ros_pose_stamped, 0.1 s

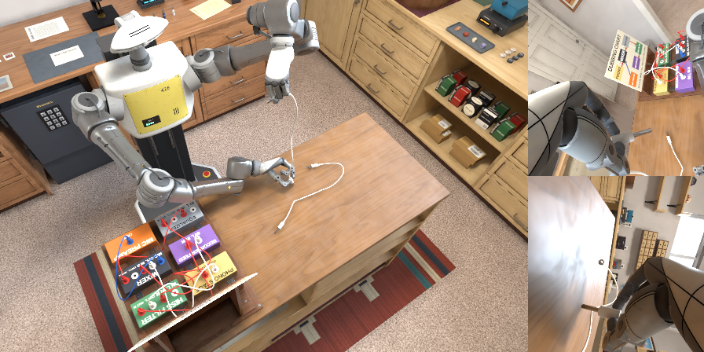R 550 343 45, 80 42 -43, -37 91 19, 2, tips 17 38 123, 19 65 124, 7 47 80, -11 43 71. L 514 280 500, 18 16 -97, -67 75 0, 2, tips 17 -37 122, 19 -62 124, 7 -48 69, -11 -46 61. Base. Camera 1171 -192 1288, -47 30 -83, 52 85 2
right_pose: {position: {x: 0.5499, y: 0.3425, z: 0.0445}, orientation: {x: -0.111, y: 0.838, z: 0.181, w: 0.502}}
right_gripper: {position: 0.0023}
right_thumb: {thumb_x: 0.0175, thumb_y: 0.0376, thumb_z: 0.1227}
right_index: {index_x: 0.0188, index_y: 0.0649, index_z: 0.1243}
right_middle: {middle_x: 0.0069, middle_y: 0.0474, middle_z: 0.0797}
right_ring: {ring_x: -0.0111, ring_y: 0.0433, ring_z: 0.0711}
left_pose: {position: {x: 0.5138, y: 0.2803, z: 0.5000}, orientation: {x: -0.354, y: 0.928, z: 0.044, w: 0.111}}
left_gripper: {position: 0.0021}
left_thumb: {thumb_x: 0.0174, thumb_y: -0.0371, thumb_z: 0.1223}
left_index: {index_x: 0.0188, index_y: -0.0624, index_z: 0.1237}
left_middle: {middle_x: 0.0071, middle_y: -0.0483, middle_z: 0.0687}
left_ring: {ring_x: -0.0109, ring_y: -0.0461, ring_z: 0.0610}
base: {forward: 0.0000, left: 0.0000, turn_left: 0.000}

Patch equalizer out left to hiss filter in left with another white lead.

right_pose: {position: {x: 0.5501, y: 0.3426, z: 0.0442}, orientation: {x: -0.112, y: 0.838, z: 0.181, w: 0.502}}
right_gripper: {position: 0.0000}
right_thumb: {thumb_x: 0.0185, thumb_y: 0.0482, thumb_z: 0.1186}
right_index: {index_x: 0.0203, index_y: 0.0547, index_z: 0.1192}
right_middle: {middle_x: 0.0069, middle_y: 0.0474, middle_z: 0.0757}
right_ring: {ring_x: -0.0111, ring_y: 0.0433, ring_z: 0.0681}
left_pose: {position: {x: 0.5139, y: 0.2804, z: 0.5000}, orientation: {x: -0.354, y: 0.928, z: 0.044, w: 0.111}}
left_gripper: {position: 0.0000}
left_thumb: {thumb_x: 0.0174, thumb_y: -0.0411, thumb_z: 0.1213}
left_index: {index_x: 0.0197, index_y: -0.0568, index_z: 0.1214}
left_middle: {middle_x: 0.0071, middle_y: -0.0482, middle_z: 0.0682}
left_ring: {ring_x: -0.0109, ring_y: -0.0461, ring_z: 0.0611}
